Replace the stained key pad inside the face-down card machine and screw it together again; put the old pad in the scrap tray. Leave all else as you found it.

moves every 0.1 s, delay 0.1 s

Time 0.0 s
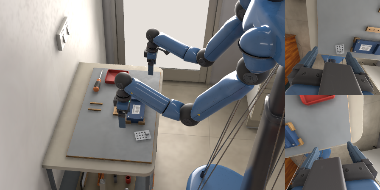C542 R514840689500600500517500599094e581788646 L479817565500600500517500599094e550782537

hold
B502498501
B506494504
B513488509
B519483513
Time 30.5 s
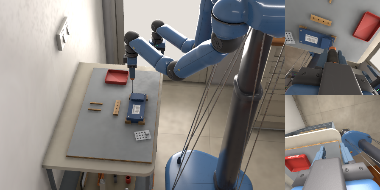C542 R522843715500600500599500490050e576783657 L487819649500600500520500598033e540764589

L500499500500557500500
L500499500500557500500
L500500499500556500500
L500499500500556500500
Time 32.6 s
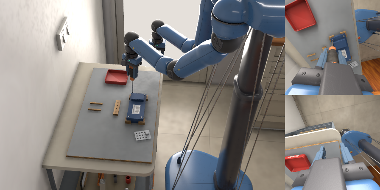C542 R522843715500600500599500490050e576783657 L486821649500600500591500459033e540764590

L500502500500442500500
L500502500500442500500
L500502500500442500500
L500502500500443500500
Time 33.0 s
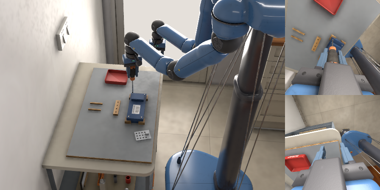C542 R522843715500600500599500490050e576783657 L486821649500600500590500544033e539764590

L500502500500443500500
L501502499500442501500
L501502499500442501500
L500502500500442500500
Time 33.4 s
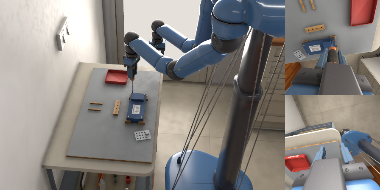C542 R522843715500600500599500490050e576783657 L487821649500600500514500599033e540764590

L500502500500442500500
L500502500500442500500
L500502500500443500500
L500502499500443500500
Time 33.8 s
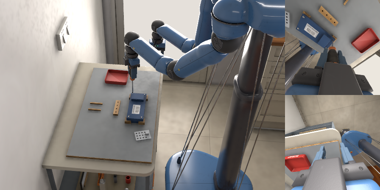C542 R522843715500600500599500490050e576783657 L486821650500600500442500581033e539763590

L500502499500442501500
L501502500500442501500
L500502500500443500500
L500502499500442500500
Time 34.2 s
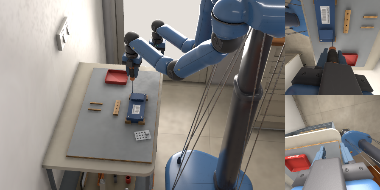C542 R522843715500600500599500490050e576783657 L486821650500600500400500508033e539763590

L500502499500446500500
L500498500500466500500
L501495500500492500500
L501495500500522500500
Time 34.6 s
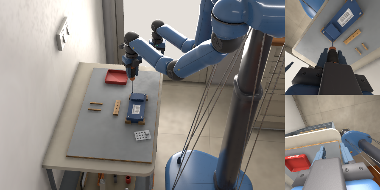C542 R522843715500600500599500490050e576783657 L486820650500600500413500451033e539764590

L501498499500545500500
L500499499500554500500
L500499500500556500500
L500499500500557500500
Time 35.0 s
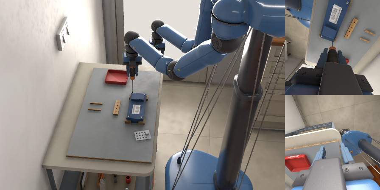C542 R522843715500600500599500490050e576783657 L486819650500600500403500524033e539764590

L500500500500557500500
L501500500500557500500
L501500499500557500500
L500499499500556500500
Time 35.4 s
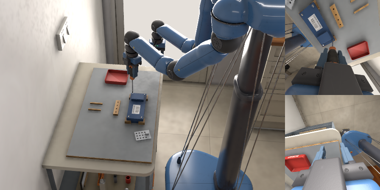C542 R522843715500600500599500490050e576783657 L487819649500600500457500590033e540764589

L500499500500556500500
L500499500500557500500
L500500500500557500500
L500500500500556500500
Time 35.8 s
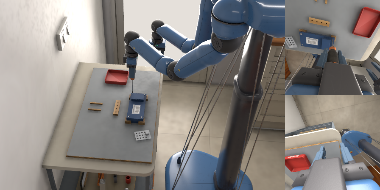C542 R522843715500600500599500490050e576783657 L487819649500600500531500595033e540764589

L500499500499556500500
L500499499499556500500
L500499499500557500500
L500500500500557500500
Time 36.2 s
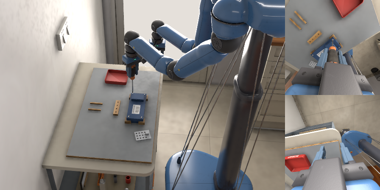C542 R522843715500600500599500490050e576783657 L486819649500600500596500528033e539764590

L500500500500557500500
L500499500500556500500
L500499500500556500500
L500500500500557500500
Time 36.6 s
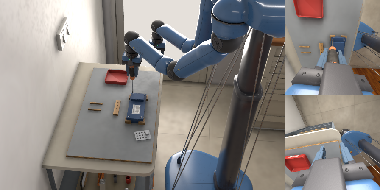C542 R522843715500600500599500490050e576783657 L486819649500600500589500454033e539764590

L500500500500553500500
L500503500500532500500
L500506500500511500500
L500505500
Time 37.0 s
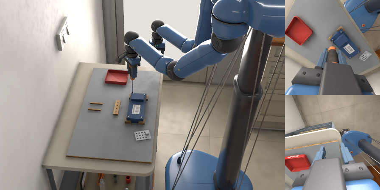C542 R522843715500600500599500490050e576783657 L486820649500600500546500411033e539764590

hold
hold
hold
L500502500500475500500
